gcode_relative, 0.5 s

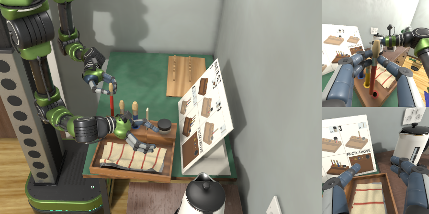R 494 -418 186, 93 -16 -32, -17 -99 0, 69, tips 0 -44 145, 12 42 147, -12 43 146. L 319 -203 221, 66 -75 -4, -75 -66 1, 9, tips 0 12 145, 12 -13 147, -12 -13 146. Base. Camera 499 -1165 1017, 2 74 -67, 100 1 3

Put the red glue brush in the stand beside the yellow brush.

T1 G91 G1 X0.0 Y-0.3 Z-0.1 A0.0 B0.0 C0.0 S69.9
T2 G91 G1 X-3.0 Y-3.7 Z-8.2 A-0.2 B-0.3 C-0.3 S0.0
T2 M100 (thumb) 0.0 1.0 1.0
T2 M100 (index) 0.0 1.4 -0.2
